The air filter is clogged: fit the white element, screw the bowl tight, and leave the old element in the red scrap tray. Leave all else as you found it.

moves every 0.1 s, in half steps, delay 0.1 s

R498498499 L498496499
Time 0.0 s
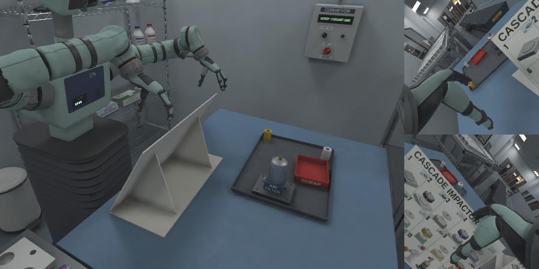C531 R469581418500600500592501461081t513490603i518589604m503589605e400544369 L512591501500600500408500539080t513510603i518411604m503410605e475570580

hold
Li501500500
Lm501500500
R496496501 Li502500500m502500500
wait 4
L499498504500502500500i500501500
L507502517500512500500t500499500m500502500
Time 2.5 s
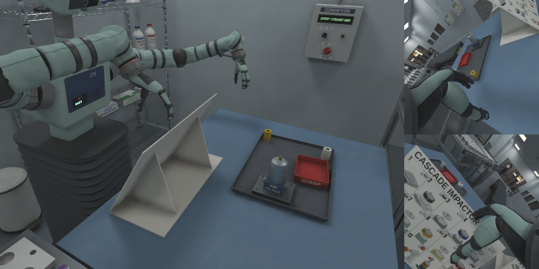C531 R469581418500600500592500461081t513490603i518589604m503589605e399544369 L549605551499600499460501592063t513498605i520422606m505423606e473584583

hold
L496494499502500499500
hold
B500502495
B500506486
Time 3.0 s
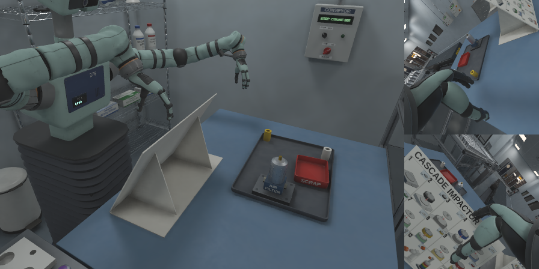C531 R469581417500600500592500460081t513490603i518589604m503589605e399544369 L549605550500600500461500592064t513499605i520422606m505422606e474583581

B500510477
L498498501 B499514468
B499518458
B500521450
B500524443
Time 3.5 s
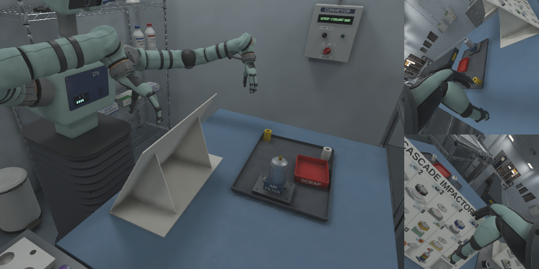C531 R461581413500600500585500448081t513490603i518589604m503589605e385544375 L559605533500600500475500597064t513499605i520422606m505422606e489583574

B500527437
B501530431
B501531427
B500532424
B500534422
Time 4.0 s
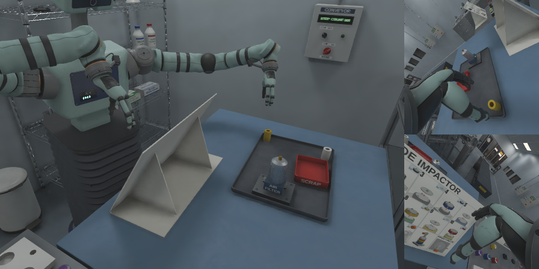C531 R445581406500600500568501427081t513490603i518589604m503589605e361544390 L571605496500600500501500600064t513499605i520422606m505422606e515583554

B501534421
B501534421
B501533423
B501531426
B500529431
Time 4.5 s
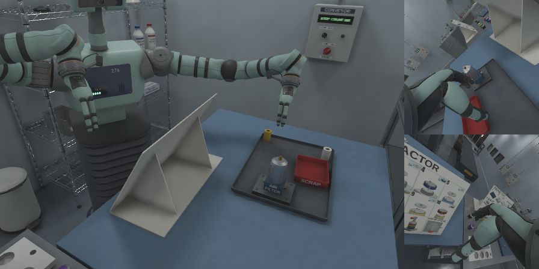C531 R427581405500600500546500411081t513490603i518589604m503589605e344544409 L573605457500600500528500596064t513499605i520422606m505422606e532583531

B500528436
B500525442
B500522449
B500518457
B500514465
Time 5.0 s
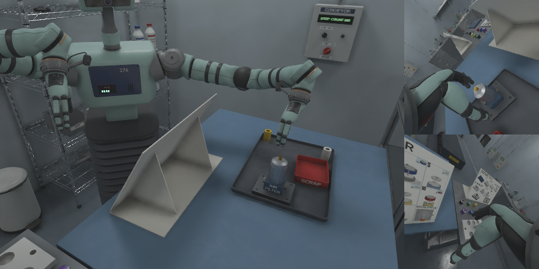C531 R411581407500600500523500403081t513490603i518589604m503589605e330544434 L566605423500600500550500586064t513499605i520422606m505422606e545583501

B500511475
B500507484
hold
hold
hold
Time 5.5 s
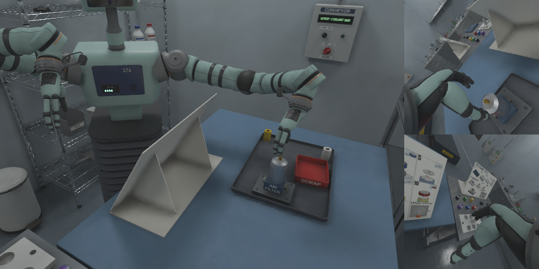C531 R408581408500600500518500402081t513490603i518589604m503589605e328544439 L563605416500600500555500584064t513499605i520422606m505422606e546583495

hold
hold
L501510504500508500500t500499500i500501500m500501500
L502526507500514500500t500497500m500502500
L501540504500516500500t501486500i500506500m500507499
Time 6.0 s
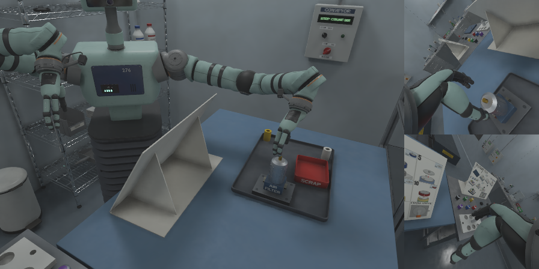C531 R408581408500600500518500402081t513490603i518589604m503589605e329544439 L563608416500600500559500581062t513498605i520423606m505423606e546584495

L497548503500518500500t500497500i500503500m500503500
L497552503500518500500t500495500i500503500m500504500
L498552501500516500500t500489499i500507500m500508499
L498542501499516498500t500497500i500504500m500505500
L497530503499516498500t500502499i500507499m500505500
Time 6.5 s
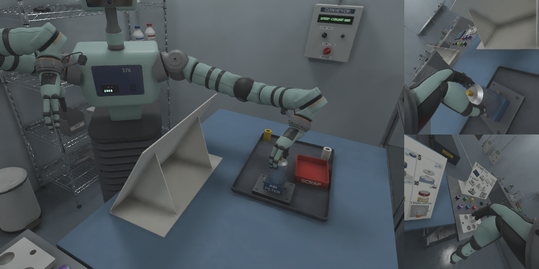C531 R408581408500600500518500402081t513490603i518589604m503589605e329544439 L564622416499600500571500571045t513488605i520430606m505430605e544589491

L495516503t500495499i500502500m500503500
Lt501481496i500507499m500508498
L499498504t502469493i499511499m500513497
L499498504500502500500t502467491i499514498m500515496
Lt502467490i499516497m500517495
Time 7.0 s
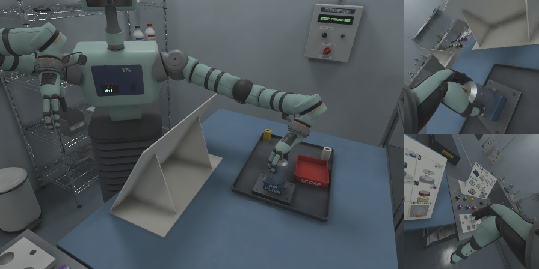C531 R408581408500600500518500402081t513490603i518589604m503589605e329544439 L564625417500600500575500566042t514486604i520432605m505431605e542591489

Lm500518495
hold
hold
L498498501500490500500
L498498501500480500500
L498498501500474500500
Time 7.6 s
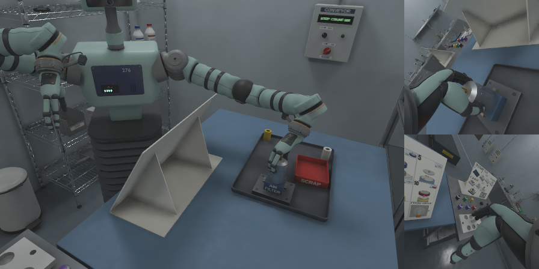C531 R408581408500600500518500402081t513490603i518589604m503589605e329544439 L563625416500600500571500570042t513487604i521433605m506432605e543592492

L498498501500468500500
L498498499500464500500
L500498500499462502500t509467489i497514498
L502498501498456501500
L502498499498446499500t512467489m497519495
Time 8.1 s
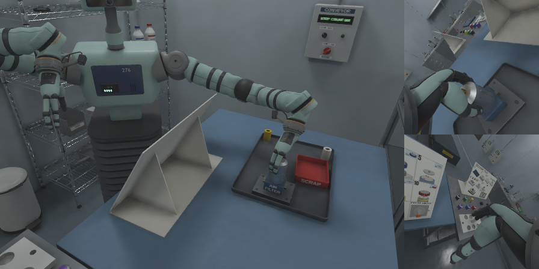C531 R407581408500600500518500402081t513490603i518589604m503589605e329544439 L563625417500600500550500586041t507487604i522434605m507431605e546594500

L502498501500424500500
L499498502500402500500
L498500501500392500500
L498500501498392501500t501467489i498517497m500517495
L498500501498392499500t500468490
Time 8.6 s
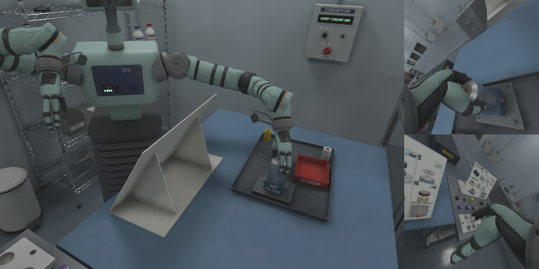C531 R408581408500600500518500402081t513490603i518589604m503589605e329544439 L563625416500600501466499594041t518486604i520432605m504433605e550588511

L498500501500392500500
L499500502500392500500t499468490
L499500502501392498500
L499500502501392498500
L499498502501396498500t498475494i499512499m500512498
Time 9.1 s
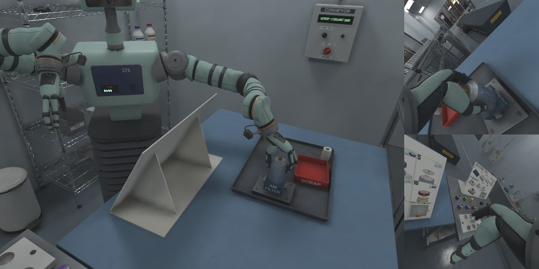C531 R407581408500600501518500402081t513490603i518589604m503589605e329544439 L563625416499600500402499519041t517487604i520432605m505433605e545589494

L499498502502416499500t499491499i500504500m500504500
L501498502502442499500t501500500i500499500m500499500
L501498504501470498500t502501500i500498500m500499500
Lt502500500i500497500m500498500
L499498504500498500500t501500500i500497500m500497500
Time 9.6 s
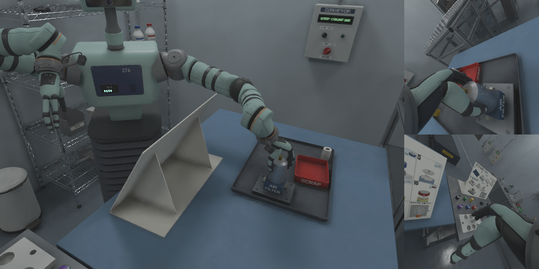C531 R407581408500600501518501402081t513490603i518589604m503589605e329544439 L563625416500600500407500464046t517491605i520431605m505432605e539587483

Lt500505500i500494500m500494500
Lt497509499i500493500m500492500
Lt496508499i500496500m500495500
L497496503500502500500t496503500i499500500m500499500
L497494503500518500500t498499500
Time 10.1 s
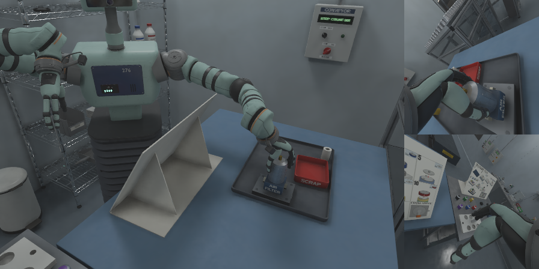C531 R408581408500600501518501402081t513490603i518589604m503589605e329544439 L564625416500600500407500463062t515499604i520424605m505424605e539587483

L499494502500542500500i500501500
L499496504500570500500t499498500
L499496504499592502500
L499496504499602502500
L499496504498604499500e529488578
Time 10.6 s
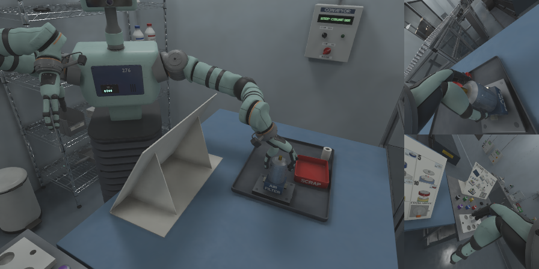C531 R408581408500600501518501402081t513490603i518589604m503589605e329544439 L564625416499600501403499523059t513497604i520425605m505425605e547589499

L498496501498606499500
L498496501499606502500
L499496502499604502500
L499494502498604501500
L499494502498604501500
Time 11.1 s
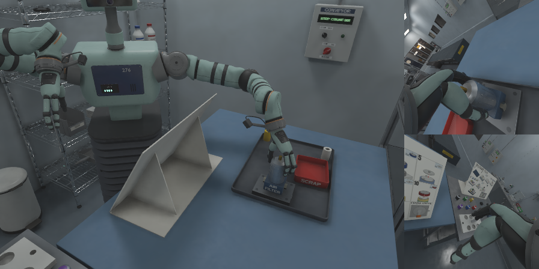C531 R408581408500600500518500402081t513490603i518589604m503589605e329544439 L564625417501600502467499594059t513497604i520425605m505425605e550587512

L500496500499604504500
L498498499499604502500
L496496501498602499500t500496500i500502500m500503500
L496496501500580500500t500490500i500508500m500508500
L495496503500554500500t500487500i500512500m500512500
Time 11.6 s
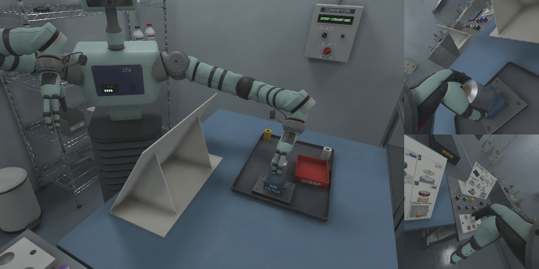C531 R408581408500600500518500402081t513490603i518589604m503589605e329544439 L564625416500600500553500585058t513496604i520425605m505425605e547592499

L495494503500528500500t500498500i500504500m501505500
L497494503502504499500t500496500m500501500
L498496506502480499500t501487499i499503500m500503499
L498496506500460500500t501480497i499507499m500507498
L499496504500432500500t502482497i499508499m500508498
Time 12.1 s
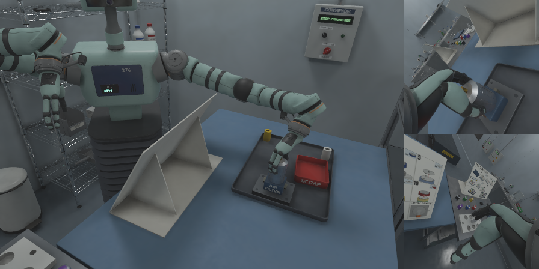C531 R408581408500600501518501402081t513490603i518589604m503589605e329544439 L564625416500600500565500576044t512488605i520431606m505431605e545591496

L498496501500408500500t502481496i499511498m500512497
L497496503500398500500m500512498
L497496503498396499500i498511499m500511498e515476548
L498496501498396499500
L498496501498396499500
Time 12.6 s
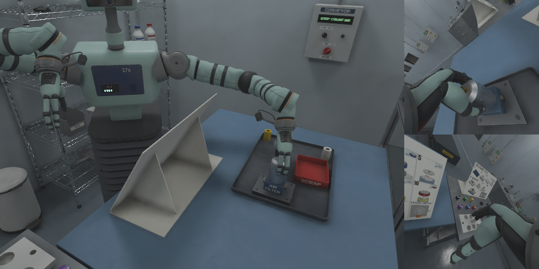C531 R408581408500600501518501402081t513490603i518589604m503589605e329544439 L564625416500600501482499598043t513487604i521431605m505431605e551586512

L498496501498396499500
L499496502498396499500
L499496502500396500500
L499496502500398500500
L499496502500398500500
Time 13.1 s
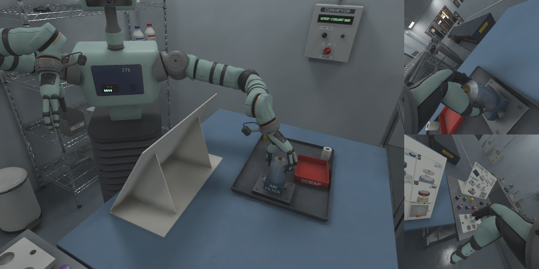C531 R407581408500600501518501402081t513490603i518589604m503589605e329544439 L563625416499600500407499538043t513488604i520432605m505433605e547586499

L499496502501400498500t501485498i499507500m500507499
L499494502501420498500t500494500i500502500m500502500
L499494502501446498500t500499500i500499500m500499500
L499496504500472500500t501500500i500498500m500498500
L499498504500496500500t501500500i500497500m500497500
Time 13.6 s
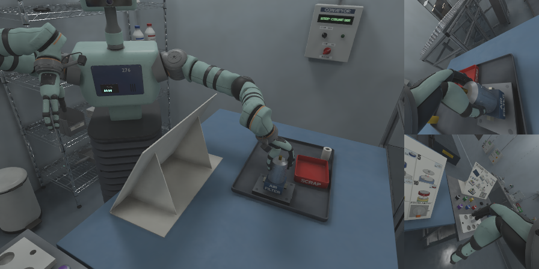C531 R408581408500600501518501402081t513490603i518589604m503589605e329544439 L564625416500600500405500468046t512491605i521432606m505432605e540586484

L499496504500518500500t501501500i500496500m500497500
L499496502500540500500t501505500i500494500m500494500
L499500502499568502500t501506500
L499498504499592502500t500505500
L497496503500602500500t500502500
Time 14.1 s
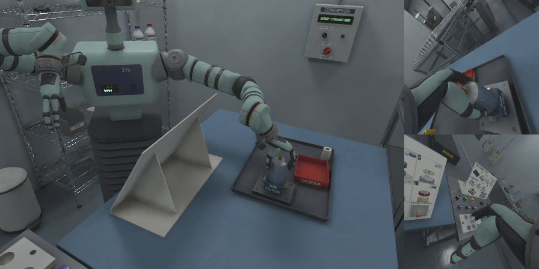C531 R408581408500600501518501402081t513490603i518589604m503589605e329544439 L564625416500600500400500506058t513496605i521426606m505426605e546587495

L497496503500604500500t499500500
L497496503499604502500
L498494501498604501500i499500500
L498496499498604501500
L499496502498604501500
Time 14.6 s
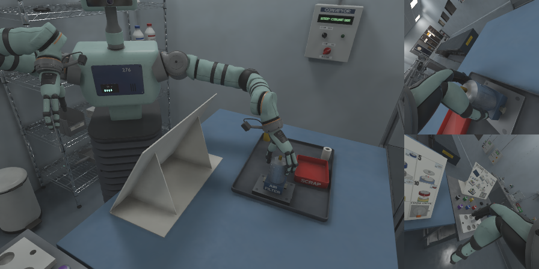C531 R408581408500600501518500402081t513490603i518589604m503589605e329544439 L563625417501600501442499581059t513497605i520425606m505425605e550586510

L499496502499602502500
L500494500499602502500
L498494499499604502500
L496496501498600501500t500498500i500502500m500503500
L496496501498578501500t500492500i500507500m500508500
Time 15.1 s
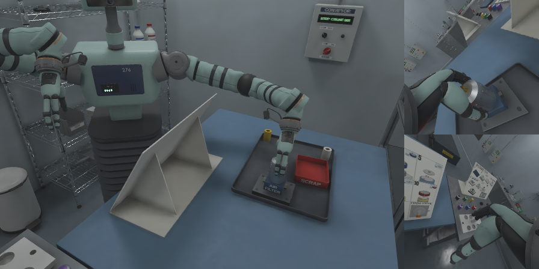C531 R408581408500600500518500402081t513490603i518589604m503589605e329544439 L564625416500600500545500589059t513497605i520425606m505425605e547591500

L496496501500554500500t500489500i500511500m500512500
L495496503502528499500t500489500i500511500m500510500
L496496505502504499500t500501500i501500500m500500499
L498494506501480498500t501494500i500501500m500502499
L500496506501460498500t502486498i500505499m500505498
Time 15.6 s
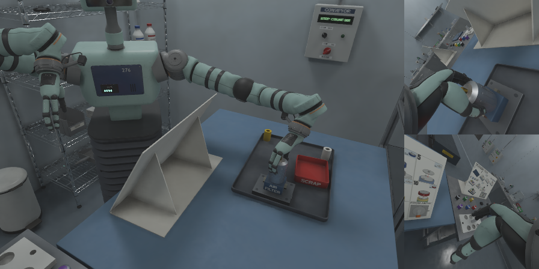C531 R408581408500600501518501402081t513490603i518589604m503589605e328544439 L563625416500600500570500571046t512491605i520432606m505432605e544590493

L500496506500432500500t502482497i499508499m500508498
L499496504500406500500t502485498m500509498
L497496503500396500500t502483497i499513499m500513498
L497496503498396499500t501483497e515474548
L495496503498396499500
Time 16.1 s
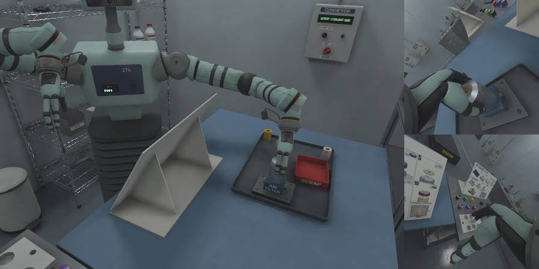C531 R408581408500600500518500402081t513490603i518589604m503589605e328544439 L564625416501600501501499600043t513487605i521431606m505432605e550587511

L495496503498396501500i498512498
L497496503498396501500
L497496503498396499500
L498496501501394498500
L498496501501394498500
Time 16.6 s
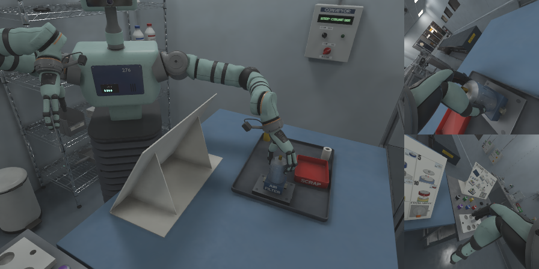C531 R408581408500600501518501402081t513490603i518589604m503589605e329544439 L564625416499600500417499556042t513488605i520433605m505434605e549585503

L498496501499396498500
L498496501501400498500t501485498i499507499m500507498
L498496501501420498500t500494500i500502500m500502500
L498494501499446498500t501500500i500499500m500499500
L499494502499472498500t501500500i500498500m500498500
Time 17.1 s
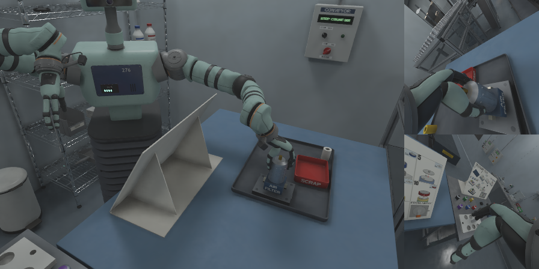C531 R408581408500600500518500402081t513490603i518589604m503589605e329544439 L564625416499600500402499478043t512490605i520433605m505434605e542586487

L499496502501490498500t501501500i500498500m500498500
Lt501501500i500497500m500497500
Lt501504500i500494500m500494500
Lt501506500i500494500m500493500
hold
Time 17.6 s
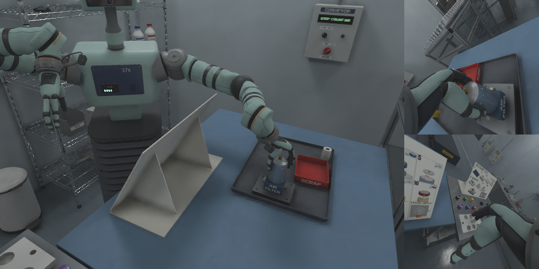C531 R408581408500600500518500402081t513490603i518589604m503589605e329544439 L564624416500600500406500466053t513494605i520428605m505428605e540585483

L494494505t500502500
hold
L497494503t500499500
hold
hold
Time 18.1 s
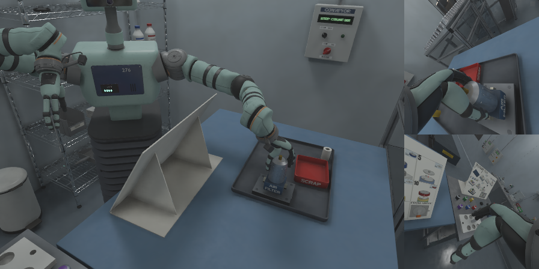C531 R408581408500600500518500402081t513490603i518589604m503589605e329544439 L563624417500600500406500466059t513497605i520425605m505425605e540585484

L498496501500520500500
L497496503500542500500
L499496504500568500500
L499496504499592502500
L499496504498602501500
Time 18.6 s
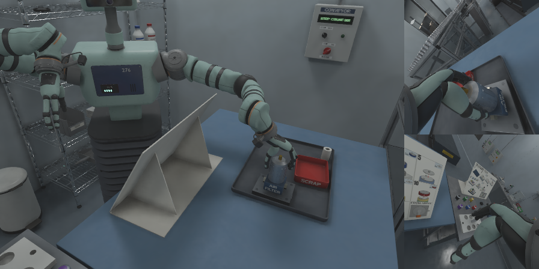C531 R408581408500600501518501402081t513490603i518589604m503589605e329544439 L563624417500600501401500516059t513497605i520425605m505425605e546586495

L499496502498604499500
L498496501500604500500
L498496501499604502500
L499494502498604501500
L499496502498602501500
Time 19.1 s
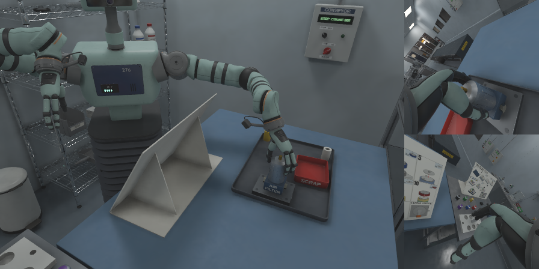C531 R408581408500600501518501402081t513490603i518589604m503589605e329544439 L563624417501600501460499591059t513497605i520425605m505425605e551585512

L499496502499602502500
L500496500499602502500
L498496499499602502500
L498496501499600502500t500498500i500503500m500503500
L496494501498580501500t500493500i500509500m500508500
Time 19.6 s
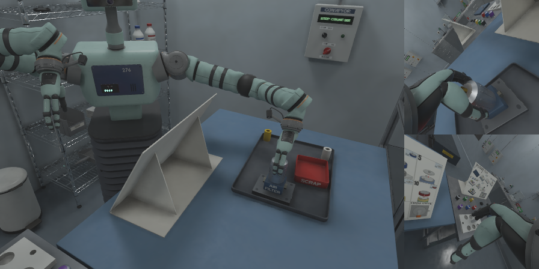C531 R408581408500600500518500402081t513490603i518589604m503589605e329544439 L564624417500600501544499590059t513497605i520425605m505425605e548590505

L494494500500554500500t500489500i500512500m500512500
L495496503501528498500t500489500i500507500m500511500
L496496505501504498500t499500500i499500500m500501500
L498496506502480499500t500494500i499503500m500502499
L500496506502460499500t501487498i499507499m500506498
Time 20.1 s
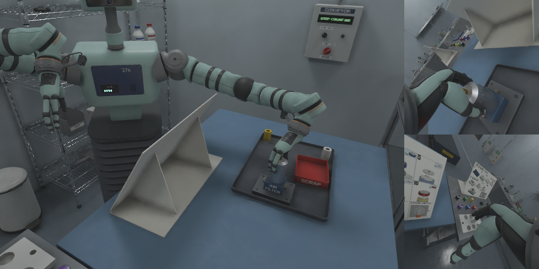C531 R408581408500600501518501402081t513490603i518589604m503589605e328544439 L563624416500600500568500573046t512490605i520432605m505432606e545590494

L501496504500432500500t502482497i499510499m500510497
L501498504500406500500
L499496504500396500500t501482497i499513498m499513497
L499496504498396499500e515470548
L499496504498396499500
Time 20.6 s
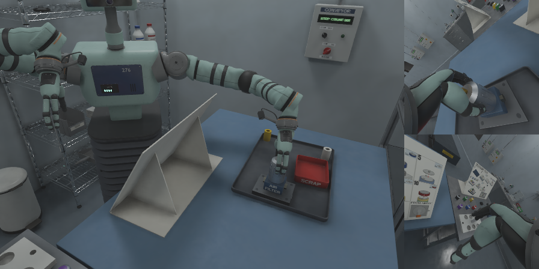C531 R407581408500600501518501402081t513490603i518589604m503589605e328544439 L563624416500600501501499600043t513488605i520433605m505432605e550588509

L499496504498396499500
L499496504498396499500
L498496506498396499500
L498496506500396500500
L499496504501396498500
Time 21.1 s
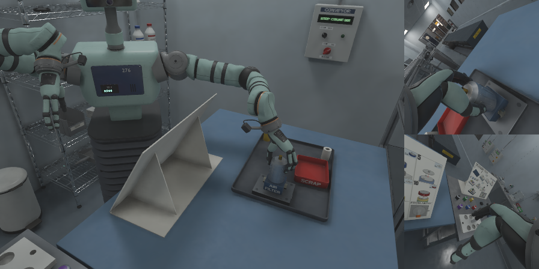C531 R408581408500600501518501402081t513490603i518589604m503589605e329544439 L563624416499600500412499548042t515488605i521433605m505433605e549584503

L499496504501394498500
L496496505501398498500t498486498i499509499m500508498
L496496505501422496500t499495500i500503500m500503500
L497496503501446496500t499500500i500499500m500499500
L498496506501472498500t500501500i500498500m500498500
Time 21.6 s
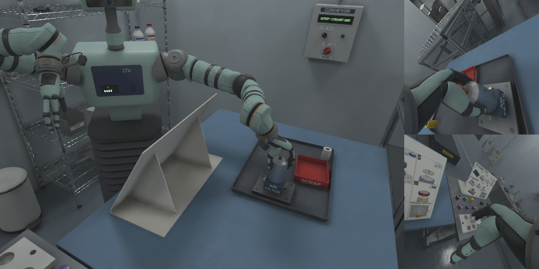C531 R408581408500600501518501402081t513490603i518589604m503589605e329544439 L563624416500600500403500474044t515490605i521433605m506433605e542584487

L497496503500494500500t500501500i500497500m500498500
L497496503500518500500t500501500i500497500m500497500
L499496502500540500500t500505500i500495500m500494500
L499498502500568500500t499505500i499494500m500494500
L499498504500590500500t498504500i499496500
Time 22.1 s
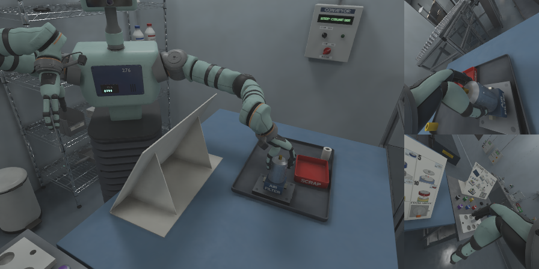C531 R408581408500600501518501402081t513490603i518589604m503589605e329544439 L563624416500600501400500497055t515495605i521427605m505427605e544585491

L499496504498600499500
L498494501498604501500
L498494501499604502500
L499496502498604501500
L498496501498604501500
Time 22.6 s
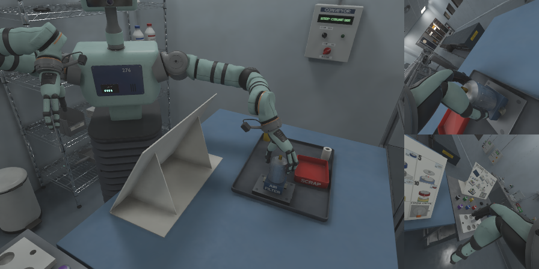C531 R408581408500600500518500402081t513490603i518589604m503589605e329544439 L563624417500600501442499581059t513497605i520425605m505425605e551584510

L499494502498604501500
L499494502498602501500
L499496502499602502500
L498496499499604502500
L496496499498600501500t500499500i500503500m500503500
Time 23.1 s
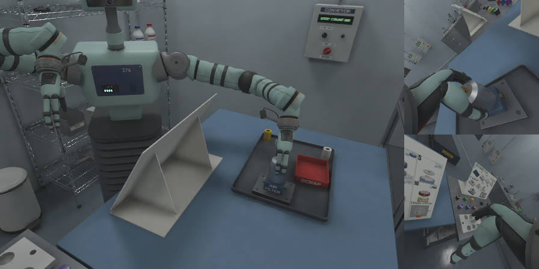C531 R408581408500600500518500402081t513490603i518589604m503589605e329544439 L564624417500600500536500593059t513497605i520425605m505425605e549589505

L496496501498578499500t500493500i500508500m500508500
L495496503501554498500t500490500i500512500m500512500
L495494503502528499500t500490500i500510500m500510500
L497494503502504499500t499500500i499500500m500501500
L498496506501482498500t500495500i499502500m500502499
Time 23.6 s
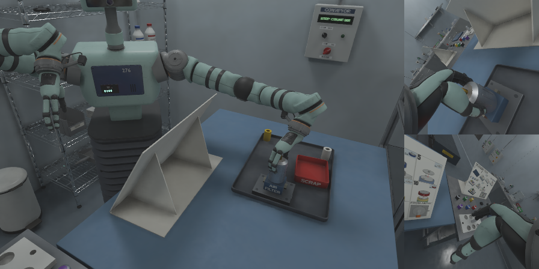C531 R408581408500600501518501402081t513490603i518589604m503589605e329544439 L563624416500600500572500570045t513491605i520433606m505433606e544589492

L500496506500460500500t501487498i499505499m500506498
L501496504500430500500t502482497i499509498m500509497
L499496504500406500500t502485498m500510498
L499496504500398500500t501483497i499513498m500513497
L497496503498396499500
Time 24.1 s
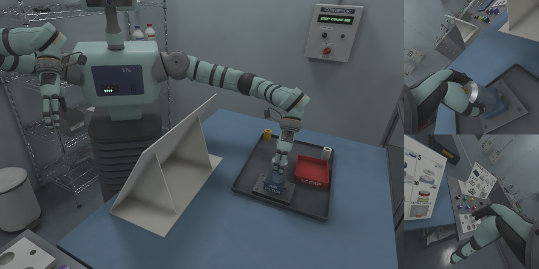C531 R408581408500600501518501402081t513490603i518589604m503589605e328544439 L563624416500600501511499599043t513488605i521432605m506432605e550587509

L497496503498396499500e507472519
L496496505498396501500
L497496503498396499500
L499496504500396500500
L499496504500396500500
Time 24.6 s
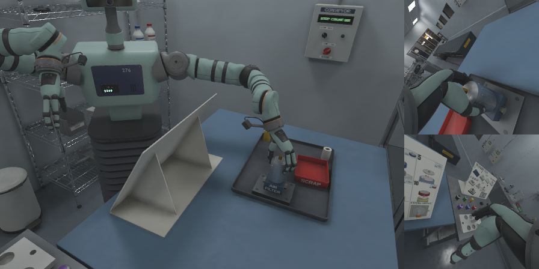C531 R408581408500600501518501402081t513490603i518589604m503589605e329544439 L563624416499600501430499571043t513488605i521433605m506433605e551582510

L497496503501396498500
L497496503501394496500
L497496503501400496500t500486498i498509499m499508498
L497494503501420498500t500495500i499503500m500503500
L497494503501446498500t500499500i500499500m500499500
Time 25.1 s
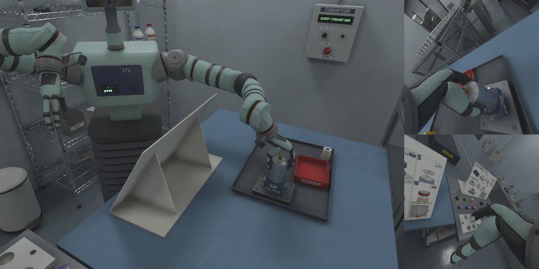C531 R408581408500600501518501402081t513490603i518589604m503589605e329544439 L563624416499600500402499478043t514490605i521433605m505433605e542584487

L496494505501472498500t500501500i500498500m500498500
Lt500501500i500498500m500498500
Lt500502500i500498500m500497500
L499496502t500505500i500494500m500494500
Lt499505500i499494500m500494500
